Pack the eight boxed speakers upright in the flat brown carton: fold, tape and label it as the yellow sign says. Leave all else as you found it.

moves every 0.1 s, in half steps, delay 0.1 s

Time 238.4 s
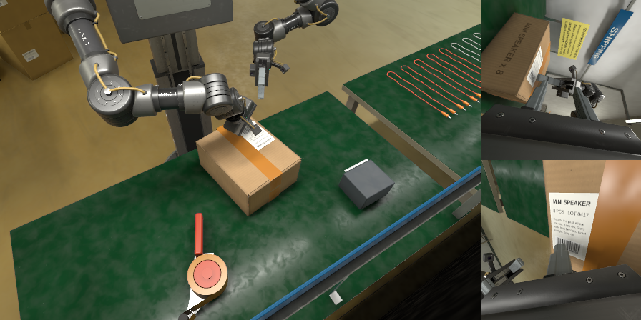C553 R505685427531584545451555432000e424621384 L515666446491507401499400493050e575639533

R498506501
R500486500e500486493
R500468500
R500450500
R500440500500500500540
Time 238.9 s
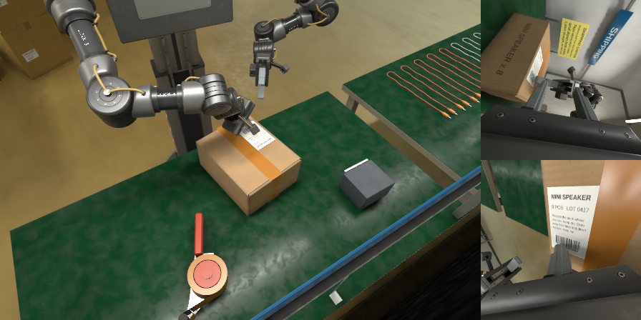C553 R505683427531584545451555432000e424618382 L515666446491507401499400493050e575639533

R502432499500500500540
R502428499500500500540
R500420500500500500540
R500416500500500500531e509436480
R500428500e506430480
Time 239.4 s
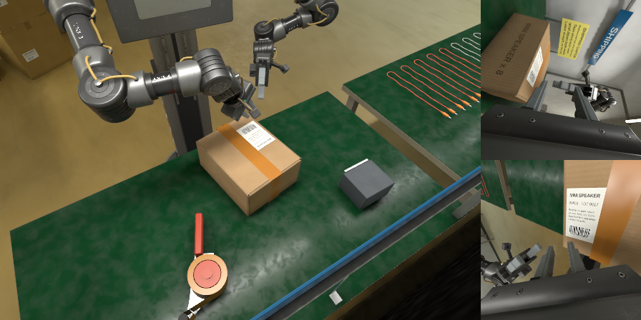C553 R505665427532584545451555432041e426607378 L515666446491507401499400493050e575639533

R500450500e505444485
R500474500e501476494
hold
hold
R498502501
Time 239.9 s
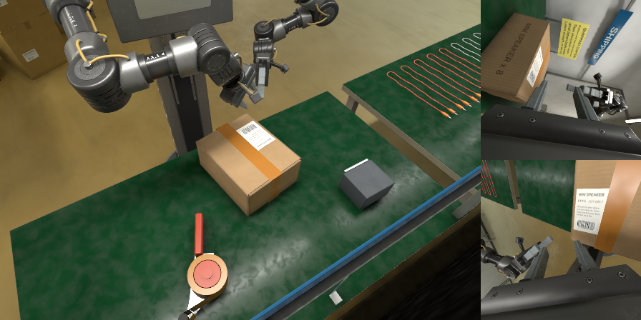C553 R505656427532584545450555432050e426600376 L515666446491507401499400493050e575638533

hold
hold
hold
hold
hold
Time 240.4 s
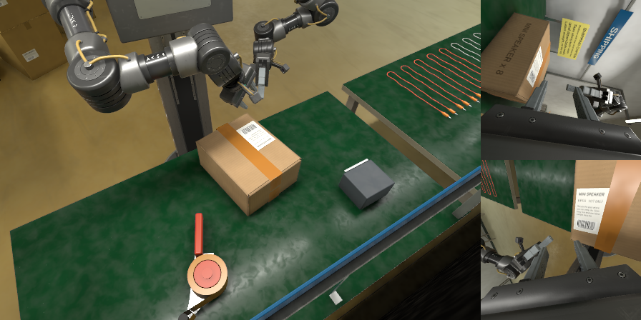C553 R505656427532584545451555432050e426600376 L515666446491507401499400493050e575638533

hold
hold
hold
hold
hold
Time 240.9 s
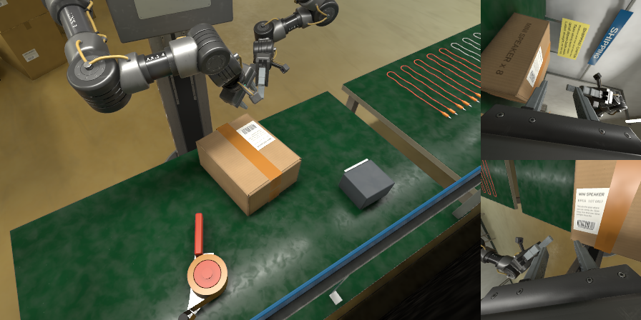C553 R505656427532584545451555432050e426600376 L515666446491507401499400493050e575638533

done
